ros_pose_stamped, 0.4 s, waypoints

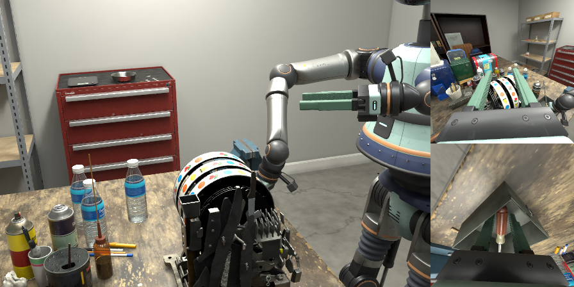R 510 -94 841, 28 -15 -95, 74 66 12, 32. L 526 258 1299, 84 -54 -8, -54 -84 3, 48. Camera 941 1044 1540, -25 -90 -35, -96 28 -2
right_pose: {position: {x: 0.5104, y: -0.0939, z: 0.8415}, orientation: {x: 0.412, y: 0.897, z: -0.009, w: 0.162}}
right_gripper: {position: 0.0318}
left_pose: {position: {x: 0.5259, y: 0.2577, z: 1.2989}, orientation: {x: 0.710, y: -0.197, z: 0.647, w: 0.198}}
left_gripper: {position: 0.0476}

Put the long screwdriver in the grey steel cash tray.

right_pose: {position: {x: 0.5062, y: -0.1014, z: 0.9280}, orientation: {x: 0.412, y: 0.897, z: -0.008, w: 0.162}}
left_pose: {position: {x: 0.5258, y: 0.2577, z: 1.2990}, orientation: {x: 0.710, y: -0.199, z: 0.646, w: 0.198}}
